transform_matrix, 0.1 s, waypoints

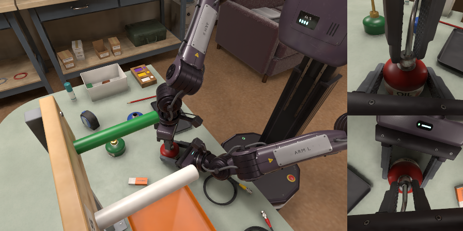R 621 -99 68, 0 -1 -100, 78 63 0, 23. L 619 -96 22, 32 -87 -37, -94 -34 0, 69. Camera 870 261 668, -41 -55 -73, -81 59 1
right matrix: -0.630 0.776 0.000 0.621 0.776 0.630 -0.005 -0.099 -0.004 -0.004 -1.000 0.068; gripper: 0.023
left matrix: 0.127 -0.939 0.318 0.619 -0.349 -0.343 -0.872 -0.096 0.929 0.000 -0.371 0.022; gripper: 0.069

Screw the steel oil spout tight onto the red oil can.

right matrix: -0.624 0.781 -0.002 0.621 0.781 0.624 0.002 -0.099 0.003 -0.001 -1.000 0.069; gripper: 0.000
left matrix: 0.130 -0.940 0.317 0.620 -0.354 -0.342 -0.871 -0.097 0.926 0.001 -0.377 0.022; gripper: 0.059
